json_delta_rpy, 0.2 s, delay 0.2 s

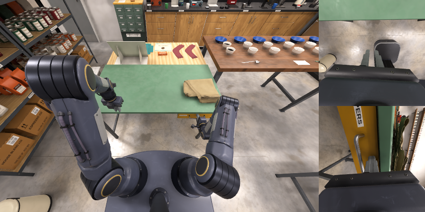R 527 -347 750, 94 2 -34, 34 -2 94, 0. L 431 278 992, 0 0 -100, -10 -99 0, 14. Base. Head 0 55. Camera 45 -1 1590, 57 0 -82, 0 -100 0

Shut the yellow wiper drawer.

{"right": {"position": {"x": -18.2, "y": 0.0, "z": 4.4}, "rotation": {"roll": 0.0, "pitch": 0.4, "yaw": 0.1}}, "left": {"position": {"x": -0.3, "y": 0.0, "z": 0.1}}}
